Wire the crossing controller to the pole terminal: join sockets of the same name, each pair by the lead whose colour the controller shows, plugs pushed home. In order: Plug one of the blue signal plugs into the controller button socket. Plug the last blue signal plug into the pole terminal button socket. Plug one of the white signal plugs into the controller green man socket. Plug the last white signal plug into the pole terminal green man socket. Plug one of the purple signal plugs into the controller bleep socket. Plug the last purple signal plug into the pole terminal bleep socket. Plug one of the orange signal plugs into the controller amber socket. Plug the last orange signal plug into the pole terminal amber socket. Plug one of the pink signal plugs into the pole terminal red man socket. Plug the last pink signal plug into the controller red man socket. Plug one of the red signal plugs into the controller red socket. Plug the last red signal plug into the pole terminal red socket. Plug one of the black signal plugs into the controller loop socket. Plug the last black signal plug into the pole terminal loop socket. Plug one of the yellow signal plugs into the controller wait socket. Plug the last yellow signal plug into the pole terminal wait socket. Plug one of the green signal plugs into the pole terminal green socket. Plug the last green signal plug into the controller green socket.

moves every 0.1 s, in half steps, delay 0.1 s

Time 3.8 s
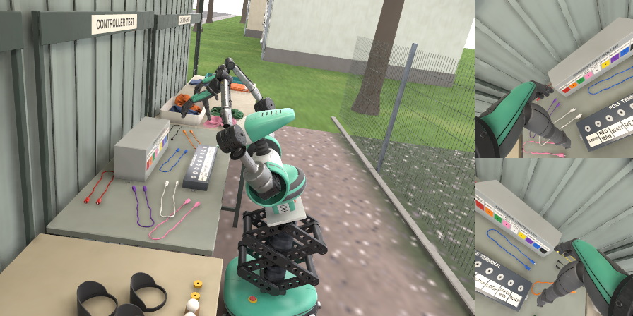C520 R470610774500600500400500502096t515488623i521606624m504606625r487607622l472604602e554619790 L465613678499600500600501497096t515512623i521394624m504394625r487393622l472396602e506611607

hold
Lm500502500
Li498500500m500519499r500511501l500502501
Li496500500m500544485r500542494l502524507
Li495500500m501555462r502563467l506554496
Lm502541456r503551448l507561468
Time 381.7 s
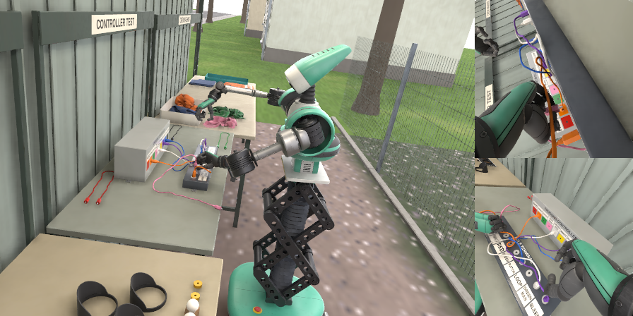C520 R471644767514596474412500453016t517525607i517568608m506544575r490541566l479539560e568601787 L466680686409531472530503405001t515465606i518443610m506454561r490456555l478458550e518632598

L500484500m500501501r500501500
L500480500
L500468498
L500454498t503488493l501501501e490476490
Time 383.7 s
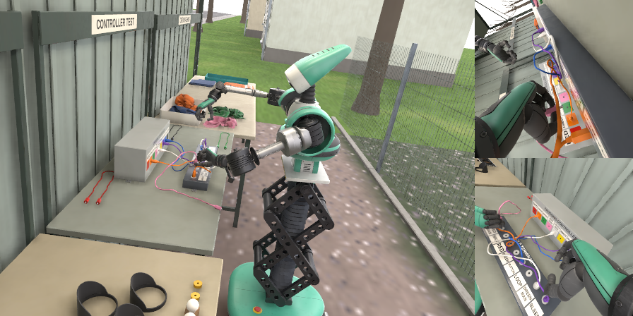C520 R471644767514596474412500453016t517525607i517568608m506544575r490541566l479539560e568601787 L466677687405529496506508401002t516467607i518444610m506455563r490457555l478458550e517626588

L502512500
hold
hold
L500504500
L500508502498500502500
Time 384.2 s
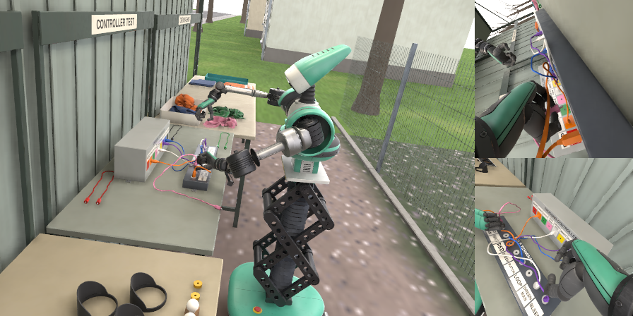C520 R471644767514596474412500453016t517525607i517568608m506544575r490541566l479539560e568601787 L466679687405530498505509401002t517467607i518444610m506455563r490457555l478458550e518628587

L500512502
L500510500
L500510498
L502508498
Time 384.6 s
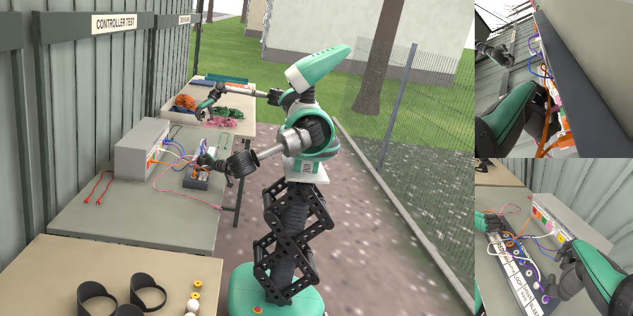C520 R471644768514596474412500453016t517525607i517568608m506544575r490541566l479539560e568601787 L466682687404529498505508400002t517467607i518444610m506455563r490457555l478458550e518630588

L502510498
L502508498
hold
Lt503485492i504520486
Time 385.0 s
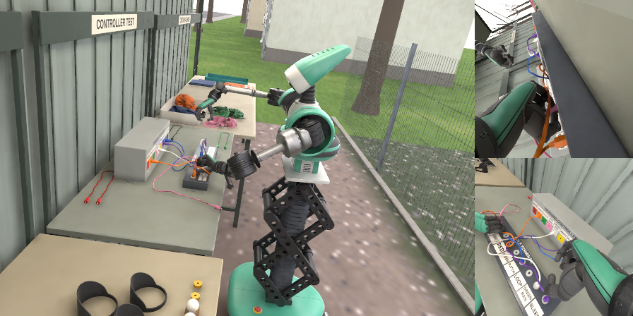C520 R471644767514596474412500453016t517525607i517568608m506544575r490541566l479539560e568601787 L466683687404529498505508400002t516467606i518444610m506455563r490457555l478458550e518630588

Lt503483490i505522484
Lt504480488i505524482
Lt505477485i506527478
L500506498t506475483i507528476
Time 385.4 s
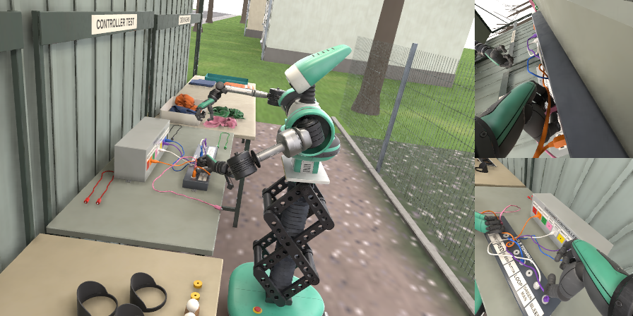C520 R471644767514596474412500453016t517525607i517568608m506544575r490541566l479539560e568601787 L467683687404529498505508400002t515466606i519444610m506455563r490457555l478458550e519630588

L500510496
L500516496
L500520494500500500500
L500522494
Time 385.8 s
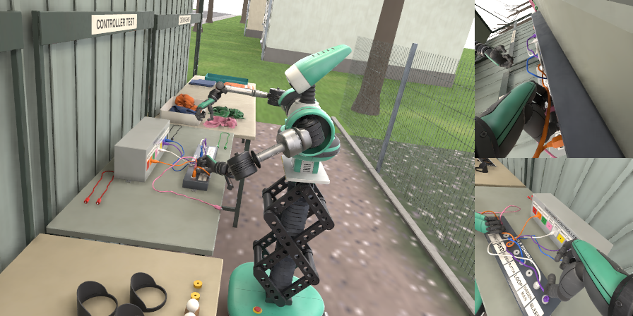C520 R471644767514596474412500453016t517525607i517568608m506544575r490541566l479539560e568601787 L467684687404529498505509400001t515465605i518443610m506455563r490457555l478458550e519631588

L500522494
L502520494
Lt507478486
hold
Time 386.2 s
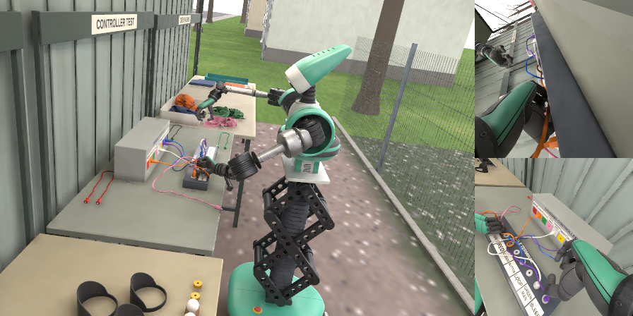C520 R471644768514596474412500453016t517525607i517568608m506544575r490541566l479539560e568601787 L467685687404528498505509401000t513464604i518442610m506455563r490457555l478458550e519632588

hold
L500504498
L498490500
L498484502e494486500
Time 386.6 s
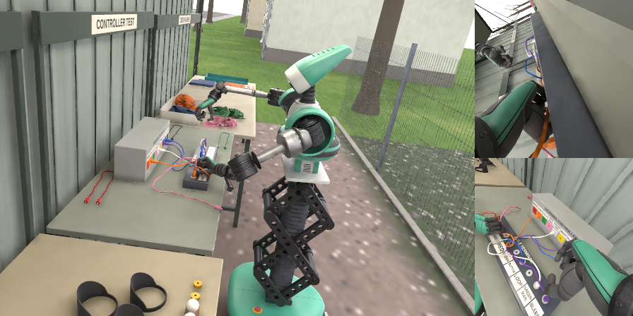C520 R471644768514596474412500453016t517525607i517568608m506544575r490541566l479539560e568601787 L467686687404529498505509401000t514464605i518442611m506455563r490457555l478458550e519632588

L498482502t506479487i507529477e494486500
L498478502t505479486i507529476e494488498
L498476502t504477485i507530475
L498474504t504477485
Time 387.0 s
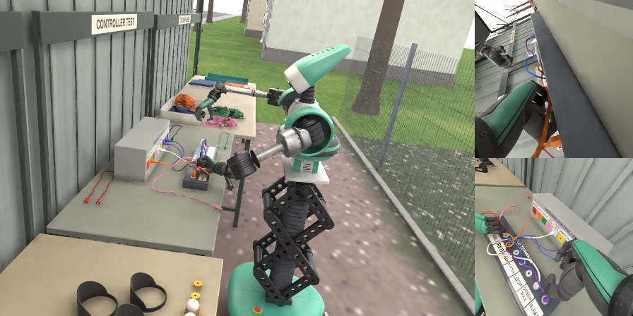C520 R471645767514596474412500453016t517525607i517568608m506544575r490541566l479539560e568601787 L466683687404528498505508400001t516464605i518442610m506455563r490457555l478458550e518629588

L502486502t505479487i507529477
L500486500t505483490i506526481m500500499l500499500
L500486498t504487493i505522485m500499498r500499499l500499499
L500486500t504490495i504519488
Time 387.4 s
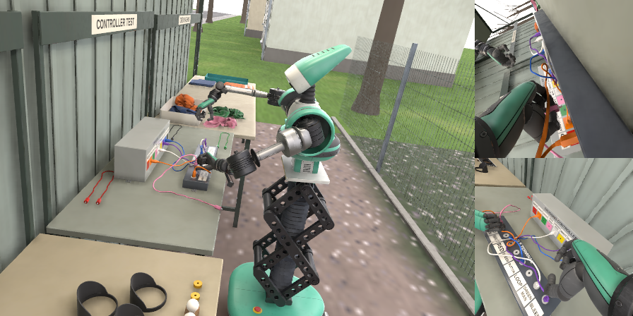C520 R471644768514596474412500453016t517525607i517568608m506544575r490541566l479539560e568601787 L466680687404529498505508400001t515464605i518442611m506455563r490457555l478458550e518629588

L500484500t503490495
L500470500m500501501l500500501
L500454500r500501501e490474490
L500442502e488468490
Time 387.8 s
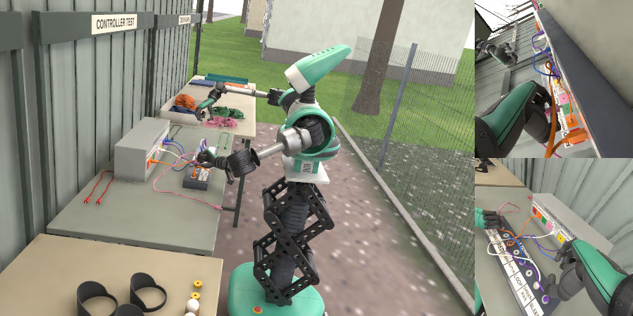C520 R471644767514596474412500453016t517525607i517568608m506544575r490541566l479539560e568601787 L466674687404529498505509400002t516466606i518443611m506455562r490456555l478457550e517625586

L500440500e490468488
L500450500e494474490
L500464500e494480496
L500482500
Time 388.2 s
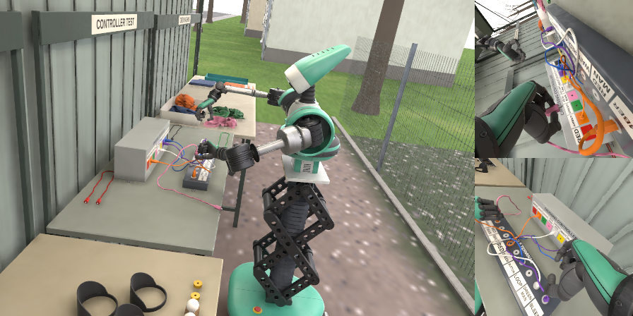C520 R471644767514596474412500453016t517525607i517568608m506544575r490541566l479539560e568601787 L466664687404529498505509400002t516466606i518443611m506455562r490457556l477457551e515621584

hold
L500498500
hold
hold
hold
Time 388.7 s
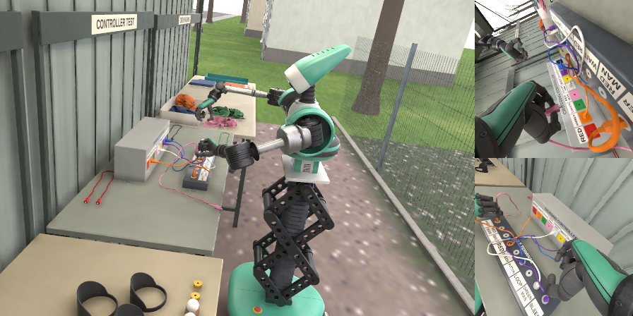C520 R471644767514596474412500453016t517525607i517568608m506544575r490541566l479539560e568601787 L466662687404529498505509400002t516466606i518443611m506455562r490457556l477457551e515619584

L500510500500498500500
L500522498500494500500
L500536498502490500500
L500544500502486500500
L500550498500484500500
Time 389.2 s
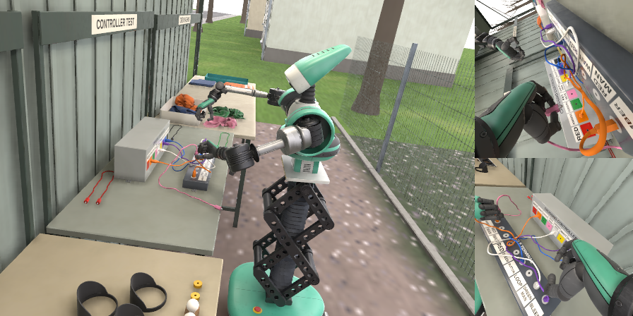C520 R471644767514596474412500453016t517525607i517568608m506544575r490541566l479539560e568601787 L466666687404529494509509401002t516466606i518443611m506455562r490457556l477457551e515622586

L500550498500486500500
L500542498500488500500e507526524
L500532500500492502500e505516520
L500524500
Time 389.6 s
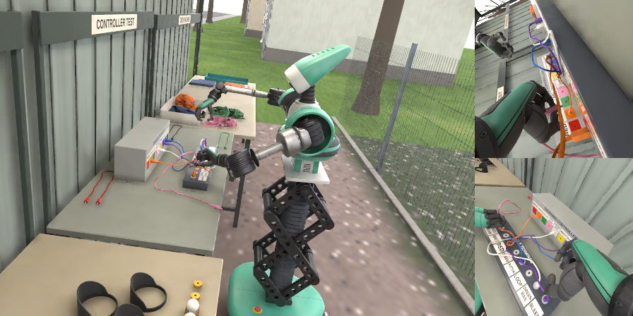C520 R471644767514596474412500453016t517525607i517568608m506544575r490541566l479539560e568601787 L466677686406529484520509402002t516466606i518443611m506455562r490457556l477457551e518630592

L500520500500498500500
hold
hold
hold
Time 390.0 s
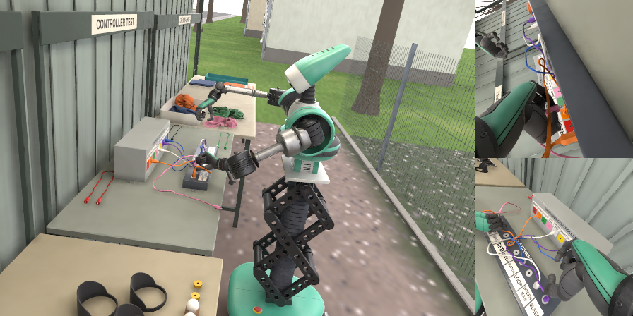C520 R471644767514596474412500453016t517525607i517568608m506544575r490541566l479539560e568601787 L466680686406528483521510403002t516466606i518443611m506455562r490457556l477457551e518632593

L500502500500500498500
L502506500
L502510498498500498500
L502510500
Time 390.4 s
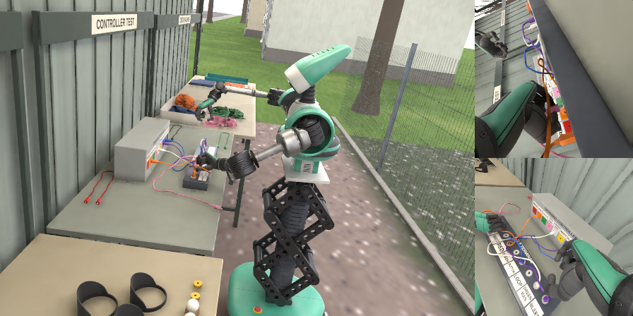C520 R471644767514596474412500453016t517525607i517568608m506544575r490541566l479539560e568601787 L466681686406529482521509403002t516466606i518443611m506455562r490457556l477457551e518632593

L500508500500502498500
L500508500
L502508498
L504510498
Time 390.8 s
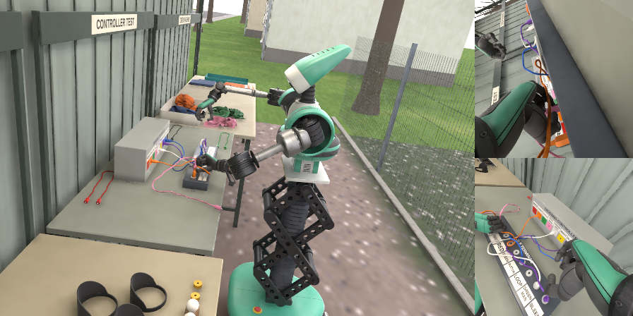C520 R471644767514596474412500453016t517525607i517568608m506544575r490541566l479539560e568601787 L466683686406530483520509402002t516466606i518443611m506455562r490457556l477457551e519632593

L504510498t503487493i504520487l501501500
L504512498t504485492i505522485
Lt504483490i505524482
Lt505480488i506526480
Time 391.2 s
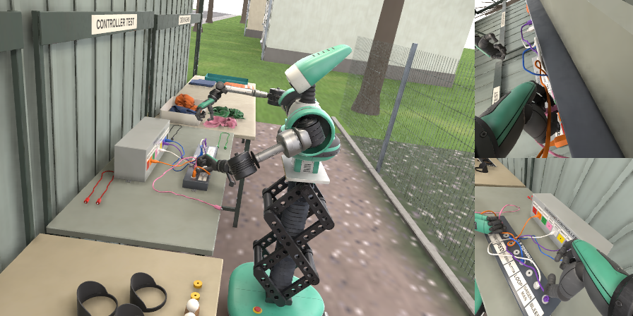C520 R471644767514596474412500453016t517525607i517568608m506544575r490541566l479539560e568601787 L466683686406530483520509403001t515466605i518443611m506455562r490457556l478458551e519633594

Lt506478487i507528478
Lt506476484i507529475
Lt506476485
L500508498
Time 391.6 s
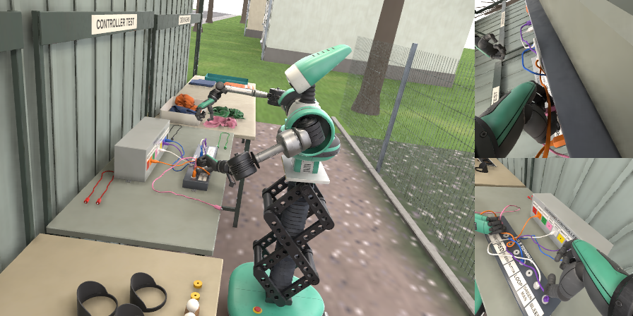C520 R471644767514596474412500453016t517525607i517568608m506544575r490541566l479539560e568601787 L467684686406530483520509402001t515465605i518443610m506455562r490457556l478458551e519633594

L502512496
L502518494
L502522492
L502526492
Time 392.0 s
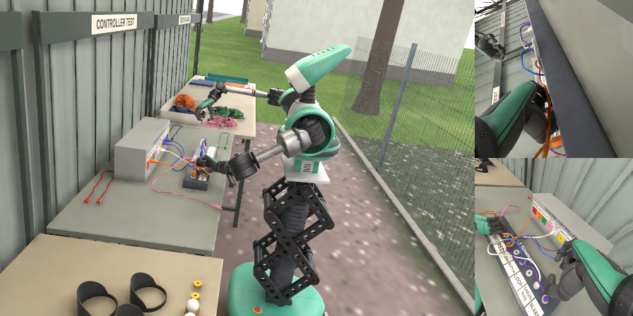C520 R471644768514596474412500453016t517525607i517568608m506544575r490541566l479539560e568601787 L466685686406529483520509403000t514464605i518443610m506455562r490457556l478458551e520634594

L504528492
hold
L502520492
hold
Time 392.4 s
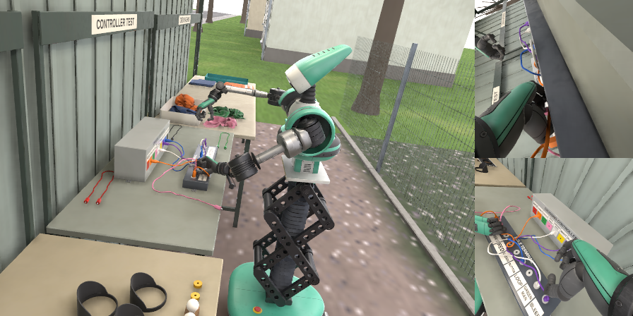C520 R471644768514596474412500453016t517525607i517568608m506544575r490541566l479539560e568601787 L467686686406530484520510403000t513464604i518442610m506455562r490457556l478458551e520634594

hold
L500506496t507479487i507530476m500500501
L500494500t506485492i505521484m500501504r500501502l500501501e494492502
L500494500t504499499i501504494m500500507r500501504l501502505e494492504
L500496500t502507502i499493497m500501510r500502508l501503506
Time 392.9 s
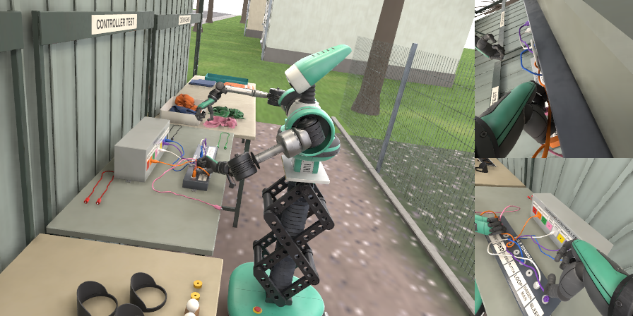C520 R471645767514596474412500453016t517525607i517568608m506544575r490541566l479539560e568601787 L467685686406530483520509403000t515464605i518442610m506456565r490458557l478459551e519634594

Lt502509503i499491497m500501508r500501505l501501507
Lt502509503i499492498
Lt501504501i500496500m500500503r500500502
Lt500500499m500499503l500500501
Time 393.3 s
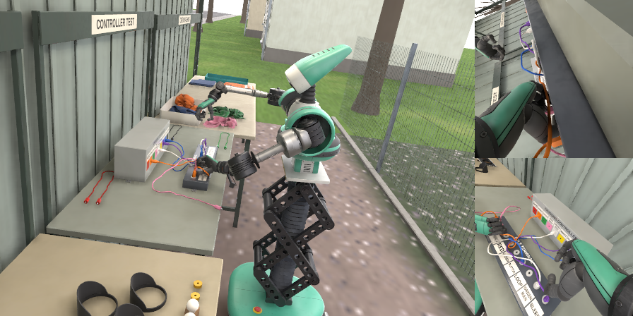C520 R471644767514596474412500453016t517525607i517568608m506544575r490541566l479539560e568601786 L467685686406530483520509402013t518474608i517433607m506457573r490459563l479461559e519633594

Lt500498498i500499500m500499502r500501503
Lt500494498i500503499m500499500r500500501l500500499
L498500500t501492497i501507498m500500497r500500497l501500497
L506492500t501490497i502509497r500500497
L518480497500498498500m500500497r500500497l501499497
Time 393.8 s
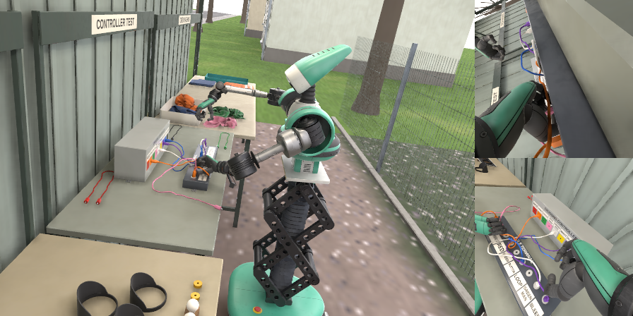C520 R471644767514596474412500453016t517525607i517568608m506544575r490541566l479539560e568601787 L467685686406530483520509402008t518469605i518435606m507456573r490459564l479461558e519633594

L526454493506496490500t500497499i500502500m500500497r500500497l501499498
L524428487513492481500t499502501i499498501m500500497l500500498
L513414471519486471500t499509502i499494502m500500505r500500502l500500502e490464454
L500414458525484463500t499508502e492456446
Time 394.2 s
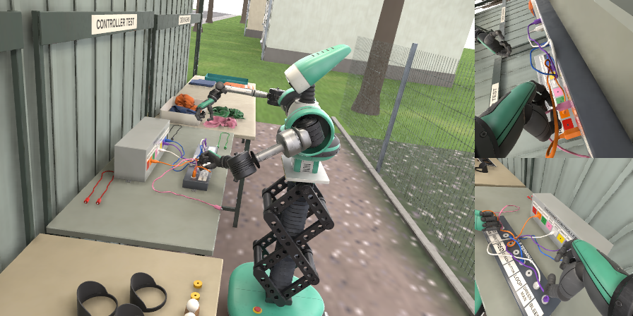C520 R471644768514596474412500453016t517525607i517568608m506544575r490541566l479539560e568601787 L471676685409537482524511404001t518464604i519439606m507456568r491460560l479460555e519631590

L494434456521486465500i499497501l500500502
L495468474511492480500r500500502l500500502
Lr500500502
Ll500500502
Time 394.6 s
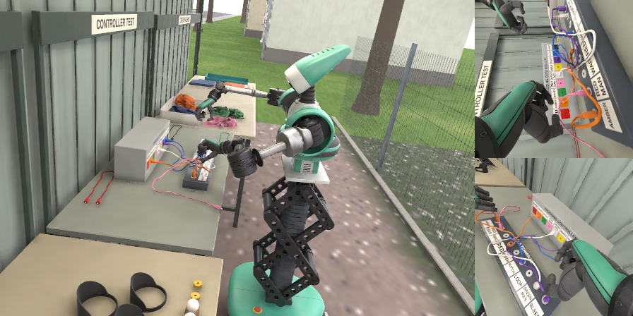C520 R471644767514596474412500453016t517525607i517568608m506544575r490541566l479539560e568601787 L471664677421558481536517408012t517472606i517434607m507456574r491460564l479460557e518624580

L500498500500500500500r500500502
L499486484506496492500l500501501
L499466464513492481500
L493452436521488469500
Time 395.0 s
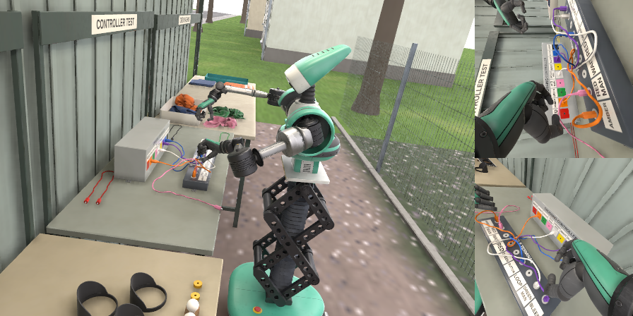C520 R471644768514596474412500453016t517525607i517568608m506544575r490541566l479539560e568601787 L471662675424562481538518409012t517472606i517434608m507456574r491460566l479461560e519622576

L491446414524484461500
L488448398526482457500e542446404
L488454392526482457500e552442406
L485458386526482459500e564444409
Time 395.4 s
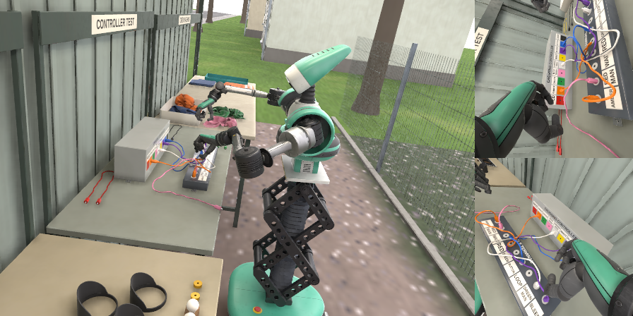C520 R471644767514596474412500453016t517525607i517568608m506544575r490541566l479539560e568601787 L470653658446583486553521418012t517472606i517434608m507456574r491460566l479461560e527612558

L487462382526482459500
L487468380524482459500
L487474380524484457500
L487480378524484457500
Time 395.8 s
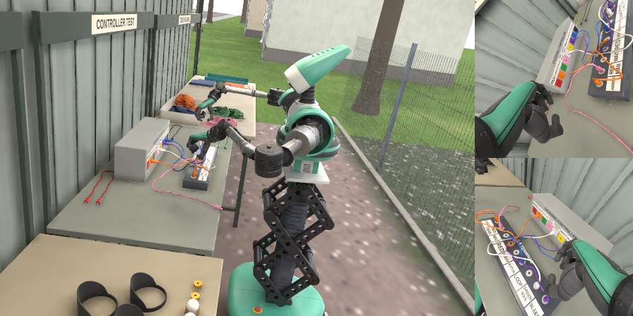C520 R471644767514596474412500453016t517525607i517568608m506544575r490541566l479539560e568601787 L468646634474596498569517430012t517472606i517434608m507456574r491460566l479461560e543603542

L487482378524484459500
L487486378524484459500
L487490378526484459500
L489492380523486465500
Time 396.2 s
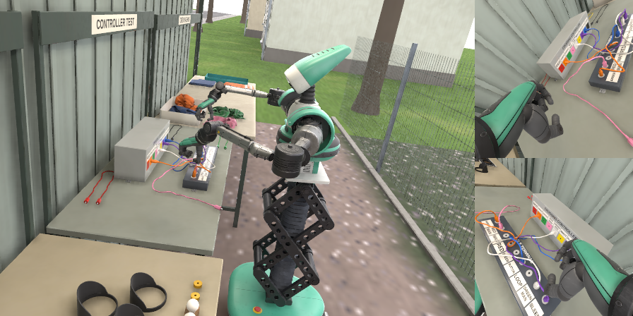C520 R471644767514596474412500453016t517525607i517568608m506544575r490541566l479539560e568601787 L466643611498599512579509440012t517472606i517434608m507456574r491460566l479461560e552600538

L489494380515490475500
L491496380507496486500
L491500382504498494500
L492504390502500498500
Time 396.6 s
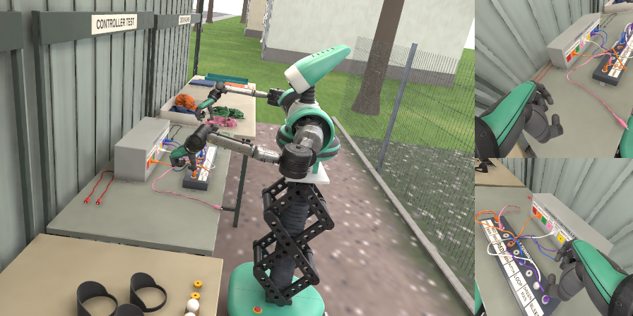C520 R471644767514596474412500453016t517525607i517568608m506544575r490541566l479539560e568601787 L464641583515596525585500447012t517472606i517434608m507456574r491460566l479461560e558599535

L494508402e502492498
L495510426
L496510452
L499510478
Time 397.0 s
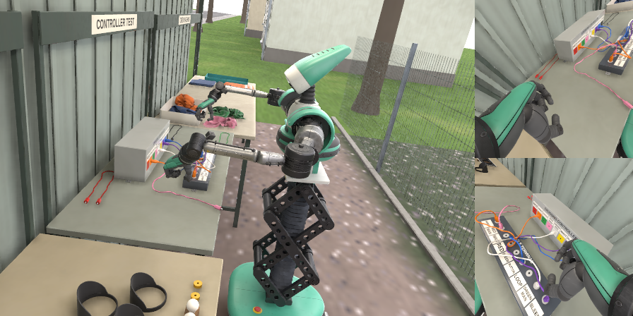C520 R471644767514596474412500453016t517525607i517568608m506544575r490541566l479539560e568601787 L463643566515596525585500447012t517472606i517434608m507456574r491460566l479461560e558598535

L500504492
hold
hold
hold
B503502500
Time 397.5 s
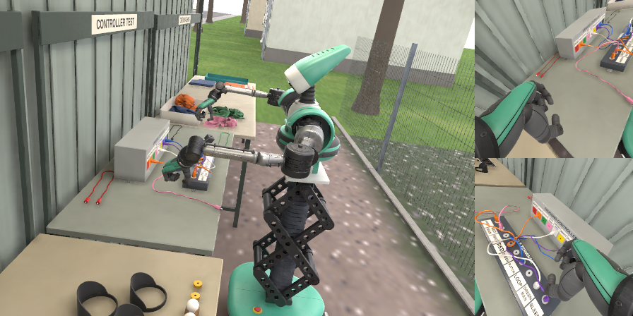C520 R471644767514596474412500453016t517525607i517568608m506544575r490541566l479539560e568601787 L463644563516596525585500447012t517472606i517434608m507456574r491460566l479461560e558598535

B510507500
B519513500
B528518500
B534521500
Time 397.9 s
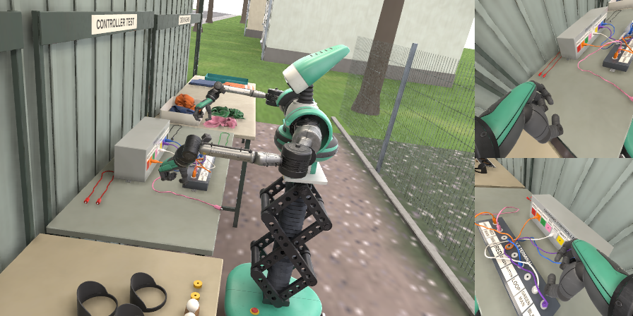C520 R467644765513596474411499453016t517525607i517568608m506544575r490541566l479539560e564601784 L459643560515596524585500447012t517472606i517434608m507456574r491460566l479461560e554598533

B537523500
B536523500
B533521500
B527518500
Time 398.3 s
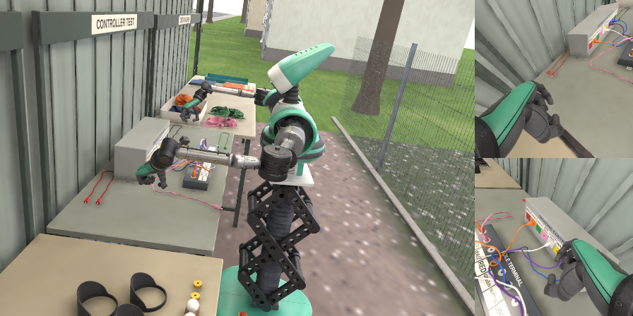C520 R450645755514596474412500453016t517525607i517568608m506544575r490541566l479539560e549601775 L442644550516596525585500447012t517472606i517434608m507456574r491460566l479461560e539598524

B519513500
B510507500
hold
hold
